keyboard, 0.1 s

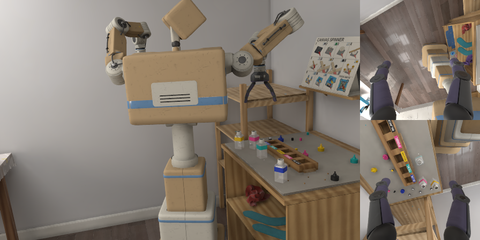R 389 349 1686, 0 100 0, -99 0 15, 126, tips 0 -74 146, 0 74 147. L -234 228 1951, 0 100 0, 99 0 -15, 126, tips 0 75 146, 0 -74 147. Base. Camera 679, -2 24 97, 100 8 0

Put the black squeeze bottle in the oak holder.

R> d1
